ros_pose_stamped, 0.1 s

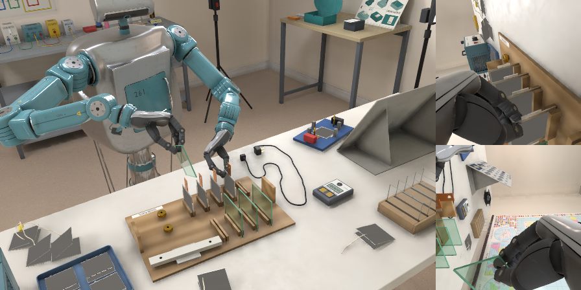R 557 -276 271, 74 -7 -67, 35 89 29, 0, tips 15 40 124, 24 52 126, 6 54 125. L 551 -82 81, 75 -33 -57, 40 92 0, 0, tips 15 -39 124, 24 -51 125, 6 -51 125. Base. Camera 1234 -867 785, -58 65 -50, 77 64 -6
right_pose: {position: {x: 0.5566, y: -0.2758, z: 0.2708}, orientation: {x: 0.227, y: 0.885, z: 0.063, w: 0.402}}
right_gripper: {position: 0.0000}
right_thumb: {thumb_x: 0.0151, thumb_y: 0.0400, thumb_z: 0.1242}
right_index: {index_x: 0.0241, index_y: 0.0516, index_z: 0.1256}
right_middle: {middle_x: 0.0057, middle_y: 0.0538, middle_z: 0.1250}
left_pose: {position: {x: 0.5510, y: -0.0816, z: 0.0808}, orientation: {x: 0.182, y: 0.868, z: -0.095, w: 0.451}}
left_gripper: {position: 0.0000}
left_thumb: {thumb_x: 0.0153, thumb_y: -0.0385, thumb_z: 0.1240}
left_index: {index_x: 0.0240, index_y: -0.0513, index_z: 0.1254}
left_middle: {middle_x: 0.0059, middle_y: -0.0512, middle_z: 0.1252}
base: {forward: 0.0000, left: 0.0000, turn_left: 0.000}

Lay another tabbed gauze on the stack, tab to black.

right_pose: {position: {x: 0.5493, y: -0.2624, z: 0.2681}, orientation: {x: 0.166, y: 0.885, z: 0.053, w: 0.431}}
right_thumb: {thumb_x: 0.0176, thumb_y: 0.0583, thumb_z: 0.1169}
right_index: {index_x: 0.0210, index_y: 0.0410, index_z: 0.1211}
right_middle: {middle_x: 0.0054, middle_y: 0.0473, middle_z: 0.1217}
left_pose: {position: {x: 0.5507, y: -0.0813, z: 0.0987}, orientation: {x: 0.182, y: 0.868, z: -0.095, w: 0.452}}
left_gripper: {position: 0.0003}
left_thumb: {thumb_x: 0.0163, thumb_y: -0.0477, thumb_z: 0.1209}
left_index: {index_x: 0.0229, index_y: -0.0472, index_z: 0.1242}
left_middle: {middle_x: 0.0060, middle_y: -0.0476, middle_z: 0.1232}
base: {forward: 0.0000, left: 0.0001, turn_left: 0.000}
